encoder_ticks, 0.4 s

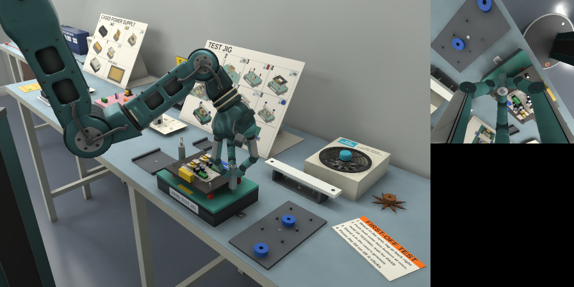R joints -22 6 115 -28 -90 -142, 437 90 115, 1 -1 -100, -92 40 -1, 11, tips 0 -13 152, 13 7 151, -12 7 151. Torso joints 743. Base. Camera 427 -644 567, -4 88 -46, 100 4 -1
1794,2117,3351,1732,1026,431,11,0,-13,152,13,7,151,-12,7,151,743,0,0,2048

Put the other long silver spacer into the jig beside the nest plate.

1794,2103,3318,1730,1070,454,0,0,7,141,-10,-8,135,11,-7,136,743,0,0,2048
